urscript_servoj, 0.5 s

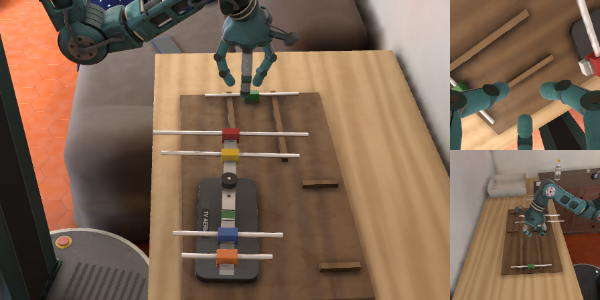R joints -12 9 116 13 -91 153, 451 88 153, 1 -12 -99, -75 -66 7, 41, tips 0 -29 152, 24 14 152, -25 14 153. Torso joints 813. Camera 596 -924 916, -13 72 -68, 98 20 2
servoj([-0.2132, 0.1558, 2.0237, 0.2250, -1.5796, 2.6657])
rq_move(185)
set_thumb([0.000, -0.029, 0.152])
set_index([0.024, 0.014, 0.152])
set_middle([-0.025, 0.014, 0.153])
set_torso([0.813])

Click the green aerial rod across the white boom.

servoj([-0.5246, 0.2093, 1.7386, 0.0269, -1.3265, 2.8571])
rq_move(183)
set_index([0.025, 0.014, 0.152])
set_middle([-0.025, 0.015, 0.153])
